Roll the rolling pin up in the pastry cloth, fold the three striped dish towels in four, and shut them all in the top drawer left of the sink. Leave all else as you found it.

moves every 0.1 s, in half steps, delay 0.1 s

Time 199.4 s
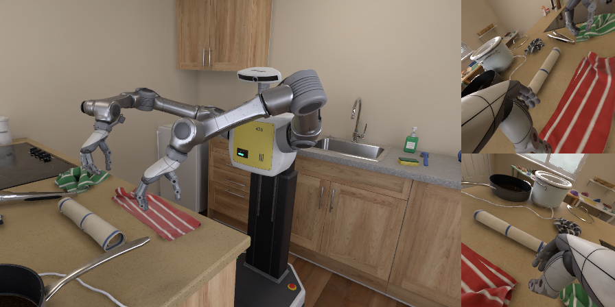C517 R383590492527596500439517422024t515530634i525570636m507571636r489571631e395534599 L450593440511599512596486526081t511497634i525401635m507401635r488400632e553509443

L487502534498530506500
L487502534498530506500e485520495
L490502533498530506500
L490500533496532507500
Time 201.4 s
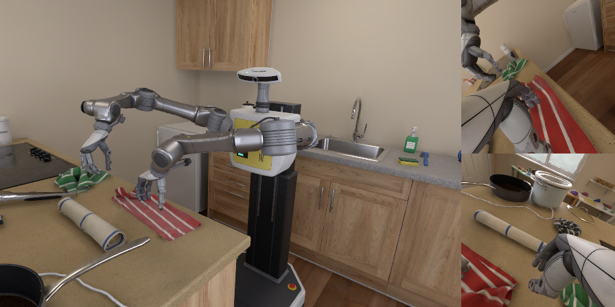C517 R383590492527596500439517422024t515530634i525570636m507571636r489571631e395534599 L435613473499600501574501433081t511498634i525401635m507400635r488400632e537541439

L502514501
L503510503
L504506501
hold
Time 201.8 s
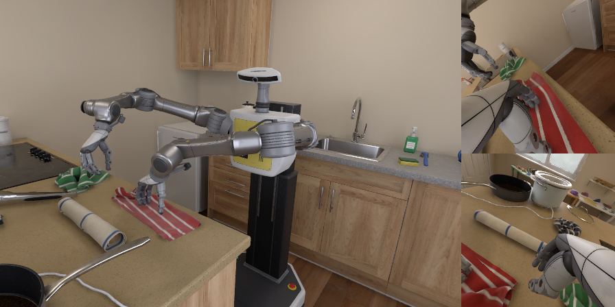C517 R383590492527596500439517422024t515530634i525570636m507571636r489571631e395534599 L435616473500600501574501432081t511498634i525401635m507400635r488400632e536542439

hold
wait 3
L500498500
hold
hold
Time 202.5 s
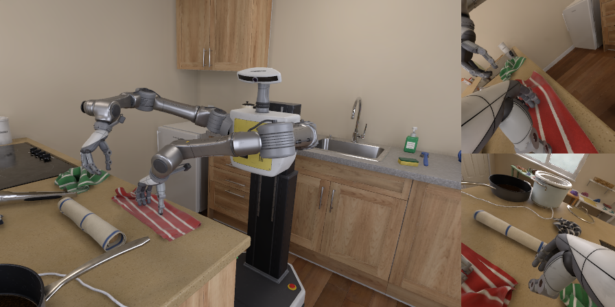C517 R383590492527596500439517422024t515530634i525570636m507571636r489571631e395534599 L435616472499600501574501432081t511498634i525401635m507400635r488400632e536543439

hold
L504498501t501497500i500505500m500504500r500502500
Lt501493500i500508500m500507500r500506500
Lt502490500i500511500m500510500r500509500
Lt502490500i500511500m500511500r500510500
Lt502490500i500506500m500511500r500510500
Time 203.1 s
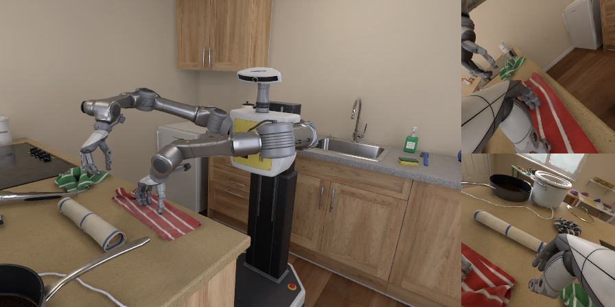C517 R383590492527596500439517422024t515530634i525570636m507571636r489571631e395534599 L435616473499600501574501432067t512491634i525409635m507407635r489406632e536543439

Lt501496500i500505500m500505500r500505500
Lt500497500i500504500m500504500r500505500
Lt500497500r500504500
Lt500501500i500500501m499500500r500504500
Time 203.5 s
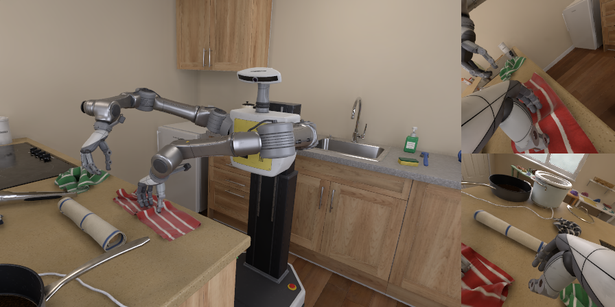C517 R383590492527596500439517422024t515530634i525570636m507571636r489571631e395534599 L435616473499600501574501432050t513483634i525417635m507416635r489415632e536543439

Lt500495500i500503500m500502500r500506500
Lt501489498i499507499m500504499r500506499
Lt501485498i499509498m500505499
Lt500489498m500505499r500504500
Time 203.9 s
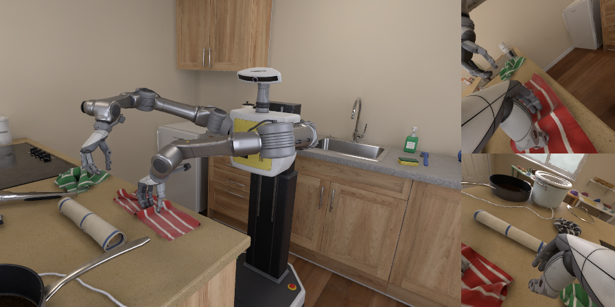C517 R383590492527596500439517422024t515530634i525570636m507571636r489571631e395534599 L435616473499600501574501432041t514478634i525421635m507419635r489422632e536543439

Lt499507501i501494501m500498501r500495500
Lt498511502
hold
Li500498500
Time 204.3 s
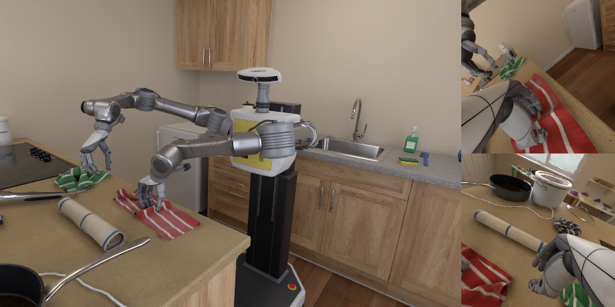C517 R383590492527596500439517422024t515530634i525570636m507571636r489571631e395534599 L435616472499600501574501432040t514476634i525421635m507420635r489420631e536543439

Lm500499500
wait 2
L506502500
L506504500
hold
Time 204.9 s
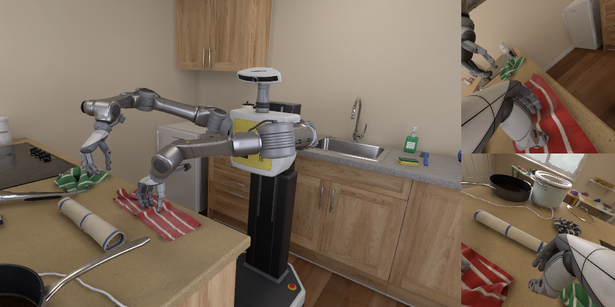C517 R383590492527596500439517422024t515530634i525570636m507571636r489571631e395534599 L435617472499600501574501432045t514479634i525419635m507419635r489418631e536543439

hold
Lt500498500i500502500m500502500r500502500
Lt501494500i500505500m500506500r500506500
Lt501491500i500509500m500509500r500509500
Lt502489500i500510500m500511500r500510500
Li500508500m500507500r500505500
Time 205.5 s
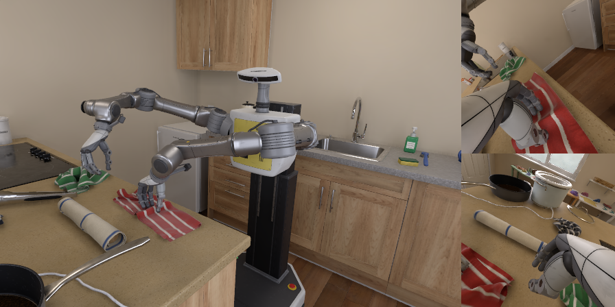C517 R383590492527596500439517422024t515530634i525570636m507571636r489571631e395534598 L435616472499600500574501432035t514475634i525423635m507424635r489424631e536543439

Lt500495499i500503500m500501500r500505500
Lt501489497i499505499m500503499r500505500
Lt501486496i499507498m500504499r500505500
Lt501489497m500504499
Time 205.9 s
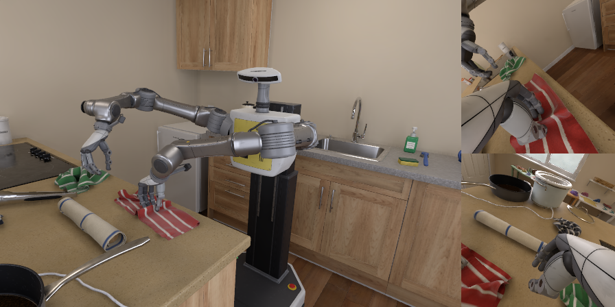C517 R383590492527596500439517422024t515530634i525570636m507571636r489571631e395534598 L435617472499600501574501432019t516466633i525431635m507430635r489432631e536543439

Lt500494498i500504499m500503499r500502500
Lt499497499i500503499r500502500
Lt499497500m500502500
Lt499498500
Lt499498500i500502500m500502500r500501500
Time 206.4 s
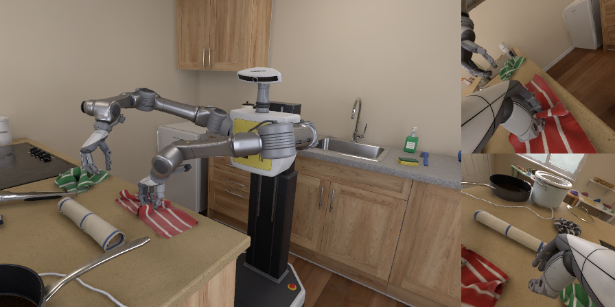C517 R383590492527596500439517422024t515530634i525570636m507571636r489571631e395534599 L435617472499600501574501432002t518455631i524437633m507435634r489436631e536543439

Lt499497499i500503500r500502500
Lt499497499m500502500
Lt499498500r500502500
Lt499500500i500501500
Lt499496499i499503499m500502500
Lt500495499i499504499m500503500r500501500
Lt500495499
Lt500495498i500505499m500503499r500501500
Lt500494498m500503499r500502500
Lt500494498
Lt500494498
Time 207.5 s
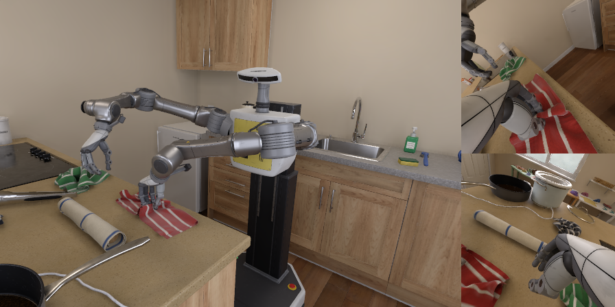C517 R383590492527596500439517422024t515530634i525570636m507571636r489571631e395534599 L435617472499600501574501432001t518455632i525438634m507437635r489441631e536543439

Lt500493498i499505498m500503499
L504500498t500493498
L504486498t500493498
L503468500t500493498m499504499
L503456500t500493498i499506499r500501500
L506452500t500493497
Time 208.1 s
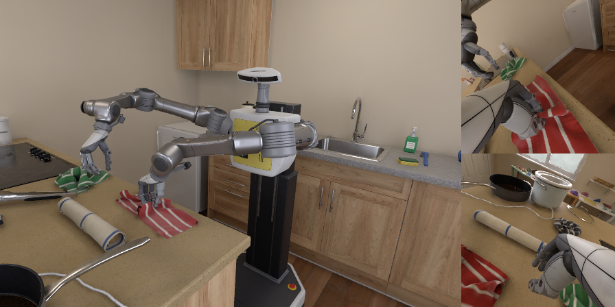C517 R383590492527596500439517422024t515530634i525570636m507571636r489571631e395534598 L435614472499600501574501432000t518455632i524439634m507439634r489442631e536542439

L504450501t500493497m500503499r500501500e502478504
L503446500t500492497i499507497r500501500e500476506
L503444500t500492497e498478506
L503442500t500492498e500480506
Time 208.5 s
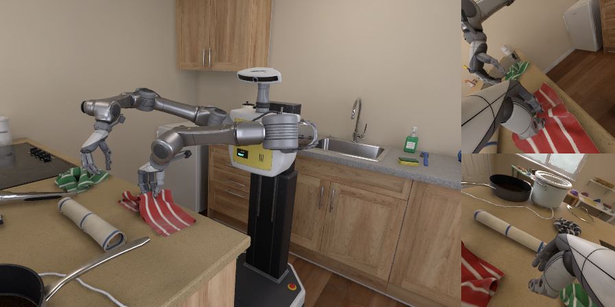C517 R383590492527596500439517422024t515530634i525570636m507571636r489571631e395534599 L436603472499600500574501433000t518455632i524439635m506440634r489443631e538536439

L503438500t500492498e498480506
L504438501t500492497e499478507
L503434500t500492497m500503499r500501500e498474509
L503434500t500492497i499507498e496474510
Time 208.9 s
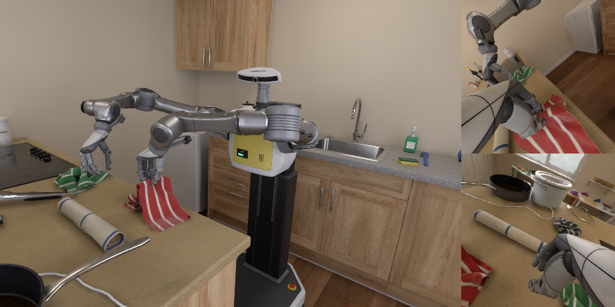C517 R383590492527596500439517422024t515530634i525570636m507571636r489571631e395534599 L436591472499600501574501432000t518454632i524439635m506440635r489443631e539530440

L503430500t500492497
L504428501t500492497
L503424500t500492497m500503499
L504426501t500492497e493472515
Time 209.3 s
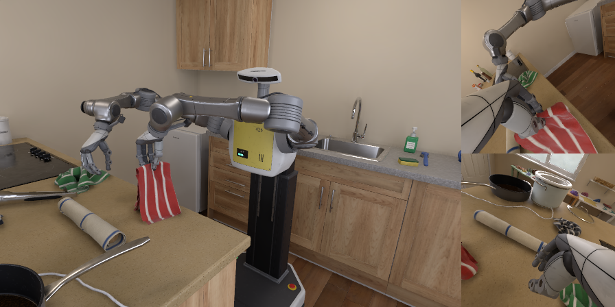C517 R383590492527596500439517422024t515530634i525570636m507571636r489571631e395534599 L436576472499600501574501432000t518454632i524439635m506440635r489444631e540524442

L504452501t500492497i499508498
Lt500492497
Lt500491497r500501500
Lt500491497m500503499
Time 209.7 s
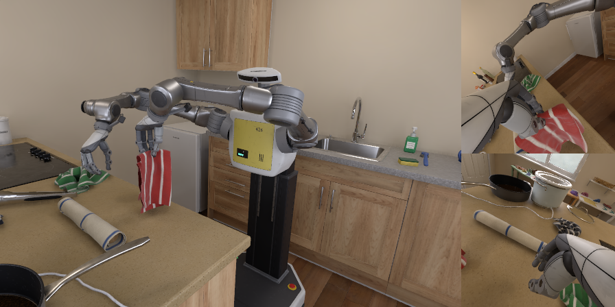C517 R383590492527596500439517422024t515530634i525570636m507571636r489571631e395534599 L436566472499600501574501432000t518455633i524440635m506441635r489444631e540520444

Lt500490497
Lt501490497i499508497m500504499
Lt501490497r500501500
Lt501490496
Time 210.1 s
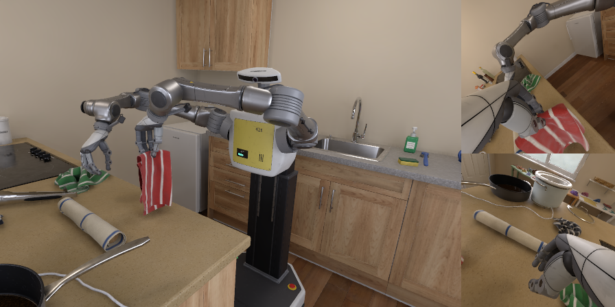C517 R383590492527596500439517422024t515530634i525570636m507571636r489571631e395534599 L436566472500600501574501432000t518455633i524440636m507441635r489445631e540520444

L503498500t501489496i499509497m500504498r500501500
Lt501489496
Lt501489496
Lt501489496
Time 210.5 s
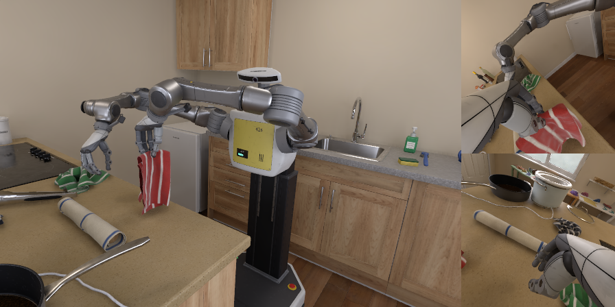C517 R383590492527596500439517422024t515530634i525570636m507571636r489571631e395534599 L436566472499600501574501432000t518455633i525440636m507441635r489446631e540520444

Lt501489496
Lt501489496
Lt501489496
Lt501489496
